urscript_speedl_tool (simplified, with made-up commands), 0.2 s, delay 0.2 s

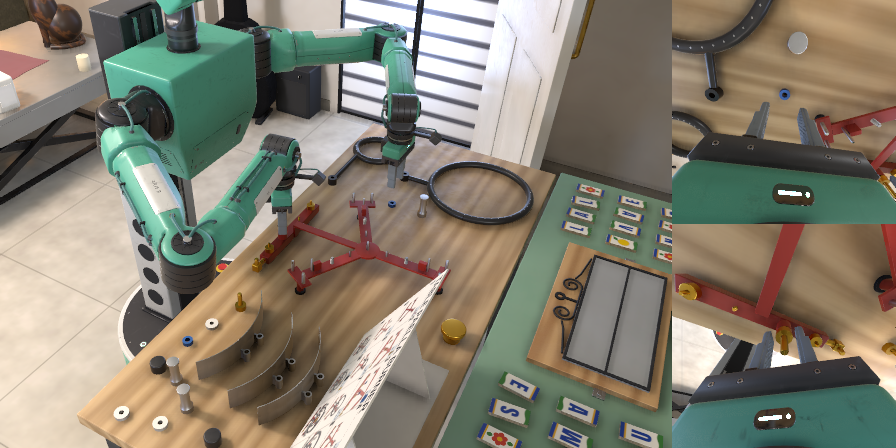R -105 940 1183, 0 100 -1, 10 -1 -99, 33. L 186 917 1362, 0 100 0, -47 0 -88, 42. Base. Camera 1006, 2 62 78, 100 -3 0

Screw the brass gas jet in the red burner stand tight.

right: speedl(in_tool([0.000, 0.000, -0.001, 0.00, 0.01, -2.05]), a=5)
right: rq_move(179)
left: speedl(in_tool([0.000, 0.000, 0.000, 0.00, 0.00, 0.00]), a=5)
left: rq_move(158)
set_base([0.000, 0.000, 0.00])
